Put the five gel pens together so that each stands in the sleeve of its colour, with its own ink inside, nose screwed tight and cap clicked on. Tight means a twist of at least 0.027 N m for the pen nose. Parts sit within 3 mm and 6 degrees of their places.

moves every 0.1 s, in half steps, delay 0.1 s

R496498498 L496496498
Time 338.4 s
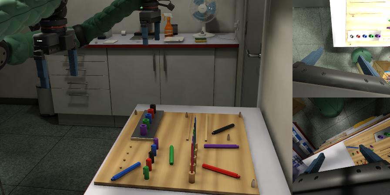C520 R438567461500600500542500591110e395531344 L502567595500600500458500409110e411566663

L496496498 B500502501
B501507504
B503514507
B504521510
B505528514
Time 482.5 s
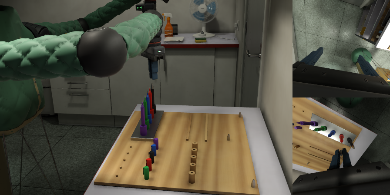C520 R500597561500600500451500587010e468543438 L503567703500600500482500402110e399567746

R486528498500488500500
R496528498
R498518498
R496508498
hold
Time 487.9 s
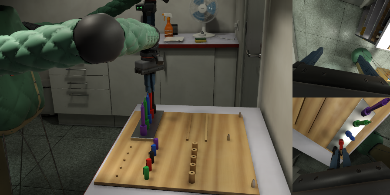C520 R498610561500600500409500459020e467534440 L504567703500600500482500402110e399567746

R498500498500536500500
hold
R496496498500496500500
R496496498500464500500
R498494498500420500500
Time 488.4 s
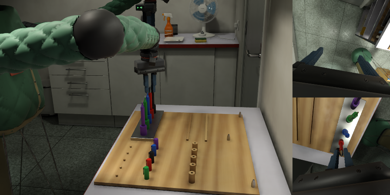C520 R498610561499600500413499451017e467533440 L504567703500600500482500402110e399567746

R498494500500392500500
R498496498502384500500e507522505
R498498498502384498500
R498496498502384498500
R498496498500384500500
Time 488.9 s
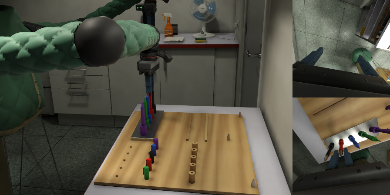C520 R498610561500600500486500401017e467538439 L504567703500600500482500402110e399567746

R498498498500386500500
R498498498500386500500
R496498500500384500500e507518509
R498498498500386498500
R498498498500384498500
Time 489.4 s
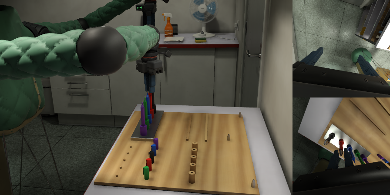C520 R498610561500600500577500436017e468542439 L504567703500600500482500402110e399567746

R498496498500386500500
R498496498500386500500e505514506
R498498498502386500500
R498498498500382500500
R498498498500386500500
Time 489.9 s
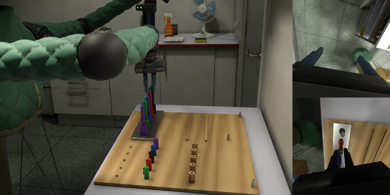C520 R498610561500600500595500532017e468545438 L504567703500600500482500402110e399567746

R498496498500386500500
R498498498500386500500e505514508
R498496498500386500500
R498498498500384500500
R498496498500384500500
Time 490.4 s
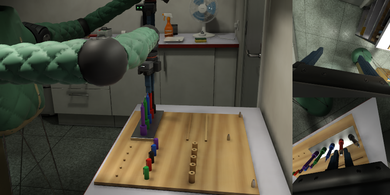C520 R498610561500600500513500599017e468548438 L504567703500600500482500402110e399567746

R498498498500386500500e505510508
R498498498500386500483
R498498498500412500500
R496498498500458500500
hold
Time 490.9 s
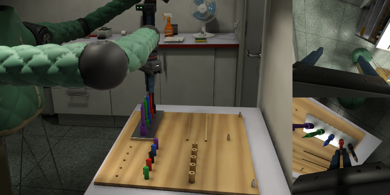C520 R498610561500600500446500584010e468550438 L504567703500600500482500402110e399567746

hold
R498496498500528500500
R498496498500572500500
R498498500500604500500
R498498498500614500500e503492508
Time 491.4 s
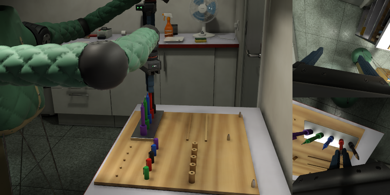C520 R498610561500600500485500599010e468550438 L504567703500600500482500402110e399567746

R498498498500616500500
R498496498500616500500
R498496498500616500500
R498496498500614498500
R498498498500614498500e503490508
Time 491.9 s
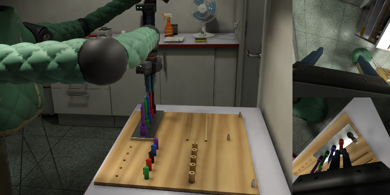C520 R498610561500600500577500564010e468547438 L504567703500600500482500402110e399567746

R498498498500614500500
R498496498500616500500
R498498498500614500500
R498498498500616498500
R498498498500616500500e503488510
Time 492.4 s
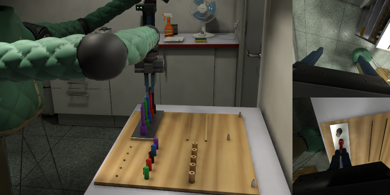C520 R498610561500600500595500469010e468544438 L504567703500600500482500402110e399567746

R498496498500616500500
R498496498500618500500
R498498498500616498500
R498498498500614498500
R498496498500616500500e503484514
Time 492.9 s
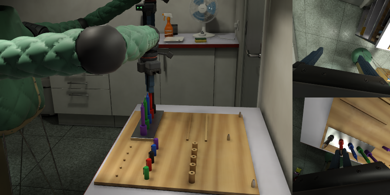C520 R498610561500600500522500403010e467540439 L504567703500600500482500402110e399567746

R498496498500614500500
R498496498500616500500
R496498498500612500500
R498498498500614500500
R498498498500614500500e504484518
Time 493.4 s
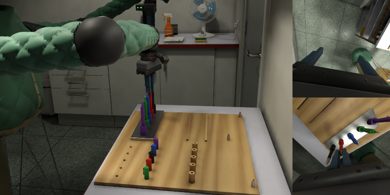C520 R498610561500600500423500436010e467536439 L504567703500600500482500402110e399567746

R498498498500596500510
R498496498500554500507
hold
hold
hold
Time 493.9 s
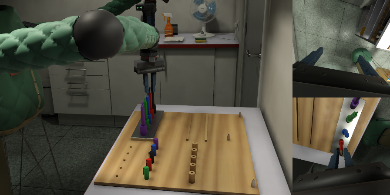C520 R498610561500600500406500466017e466533440 L504567703500600500482500402110e399567746

hold
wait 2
R498498500500454500500
R498498500500410500500
R498498498500388500500
R498496496500386500500e507520507
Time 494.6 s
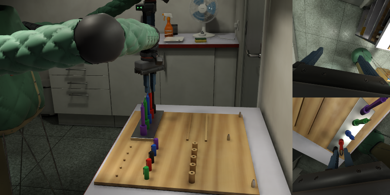C520 R498610561500600500435500424017e467536439 L504567703500600500482500402110e399567746

R498498498500386500500
R498496500500384498500
R496498498500384500500
R496496498500384500500
R498498498502386500500e504518504
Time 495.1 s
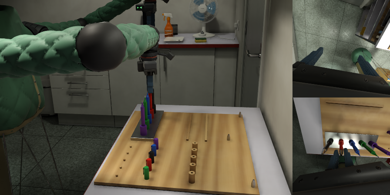C520 R498610561500600499530499405017e468541439 L504567703500600500482500402110e399567746

R498498498502386500500
R498498498500384500500
R498496498500384500500
R498496498500384500500
R498498498502388500500e505516506
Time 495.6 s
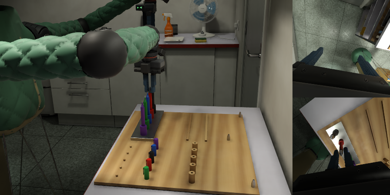C520 R498610561500600500597500475017e468544438 L504567703500600500482500402110e399567746

R498498498502384500500
R498496498500384498500
R498498498500384498500
R498498498500386500500
R498498498500386500500e505514508
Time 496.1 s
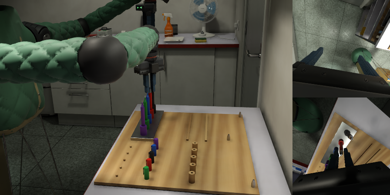C520 R498610561500600500572500570017e468548438 L504567703500600500482500402110e399567746

R498496498500384500500
R498496498500386500500
R498498498500386500500
R498498498500384500500e505512510
R498498498500386500483
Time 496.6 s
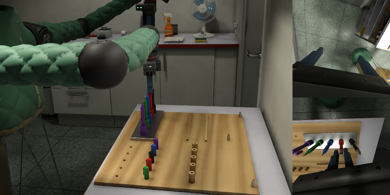C520 R498610561500600500469500595017e468550438 L504567703500600500482500402110e399567746

R498496498500422500500
R496496498500464500500
hold
hold
hold
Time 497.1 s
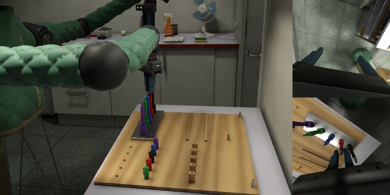C520 R498610561500600500446500584010e468551438 L504567703500600500482500402110e399567746

hold
hold
R498498500500504500500
R498498500500536500500
R498498498500580500500
R498498498500606498500e503492506
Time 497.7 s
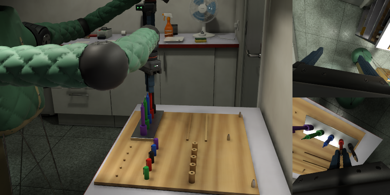C520 R498610561499600500470500595010e468550438 L504567703500600500482500402110e399567746

R498498498500614498500
R498498498500614500500
R498498498502616500500
R498498498502616500500e503494510
R498498498500616500500
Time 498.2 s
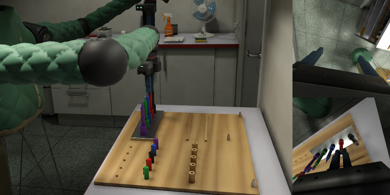C520 R498610561500600500565500576010e468547438 L504567703500600500482500402110e399567746

R498498498500616500500
R498498498500614500500
R498498498500616500500
R498498498500614500500e503488510
R498498498500614498500
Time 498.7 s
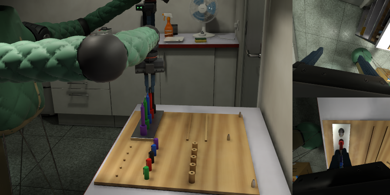C520 R498610561500600500597500474010e468545438 L504567703500600500482500402110e399567746

R498498498500616498500
R498498498500614500500
R498498498500614500500
R498498498500616500500e503486512
R498498498500614500500
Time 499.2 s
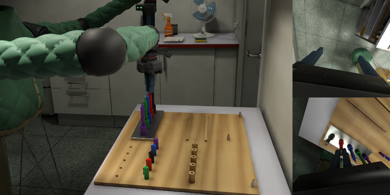C520 R498610561500600500538500408010e467541439 L504567703500600500482500402110e399567746

R498498498500614500500
R498498498500616500500
R498498498500616500500
R498498498500616500500e504486516
R498498498500614500500
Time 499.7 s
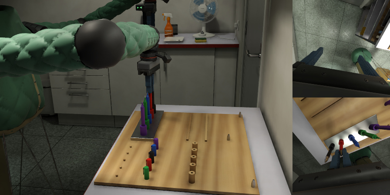C520 R498610561500600500442500419010e467537439 L504567703500600500482500402110e399567746

R498498498500614500510
R498498498500588500507
R498498498500544500500
hold
hold
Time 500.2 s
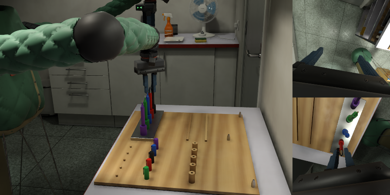C520 R498610561500600500406500466017e467534440 L504567703500600500482500402110e399567746

R496496498500470500500
R496496498500428500500e507514509
R498498498500396500500
R498498498500386500500
R498498498500384500500
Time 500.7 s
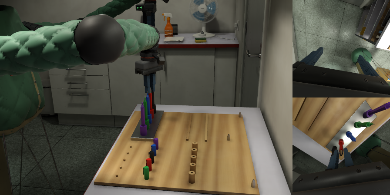C520 R498610561500600500445499417017e467537439 L504567703500600500482500402110e399567746

R498498500500386500500e507520507
R498498498500384500500
R498496498500384500500
R498496498502384500500
R498498498502384500500e507522507
